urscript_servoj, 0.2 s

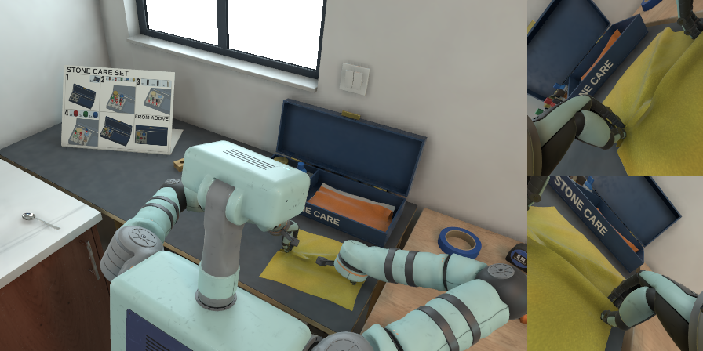R joints 106 63 -98 131 -160 86 -100, 487 -124 14, 8 0 -100, 100 1 8, 15, tips 13 25 104, 17 52 105, 3 53 105. L joints 75 46 -57 124 89 -123 126, 477 76 15, -5 0 -100, -100 0 5, 0, tips 14 -34 103, 18 -45 104, 4 -37 104. Torso joints 179. Base. Camera -280 -297 849, 70 42 -57, 54 -84 3
servoj([1.8532, 1.0938, -1.7150, 2.2881, -2.7873, 1.4953, -1.7495]) # right
rq_move(206) # right
set_thumb([0.013, 0.025, 0.104]) # right
set_index([0.017, 0.052, 0.105]) # right
set_middle([0.003, 0.053, 0.105]) # right
servoj([1.3157, 0.7993, -0.9945, 2.1586, 1.5501, -2.1507, 2.1942]) # left
rq_move(255) # left
set_thumb([0.014, -0.034, 0.103]) # left
set_index([0.018, -0.045, 0.104]) # left
set_middle([0.004, -0.037, 0.104]) # left
set_torso([0.179])
set_base([0.000, 0.000, 0.0000])

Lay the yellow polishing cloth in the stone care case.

servoj([1.8495, 1.0904, -1.7178, 2.2867, -2.7933, 1.4953, -1.7466]) # right
rq_move(222) # right
set_thumb([0.013, 0.030, 0.103]) # right
set_index([0.017, 0.049, 0.104]) # right
set_middle([0.003, 0.052, 0.105]) # right
servoj([1.3151, 0.7988, -0.9937, 2.1565, 1.5490, -2.1492, 2.1910]) # left
set_thumb([0.018, -0.068, 0.082]) # left
set_index([0.016, -0.022, 0.091]) # left
set_middle([0.005, -0.026, 0.097]) # left
